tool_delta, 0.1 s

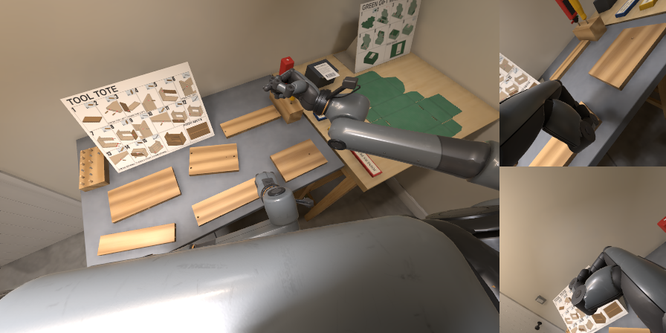R 41 337 406, -99 1 -16, -16 0 99, 0, tips 35 49 85, 22 34 118, 6 44 75, -13 40 67. L 61 639 235, -6 100 0, 17 1 -99, 0, tips 36 -43 84, 22 -35 118, 6 -43 75, -13 -40 67. Base. Head -9 62. Camera 699, 0 89 46, 100 0 0

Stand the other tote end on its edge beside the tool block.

R500496479500489498500t493494498i500510505m500500500r500500500 L512492499508505502500t496505496i501485506m500500500r500500500 B500500500
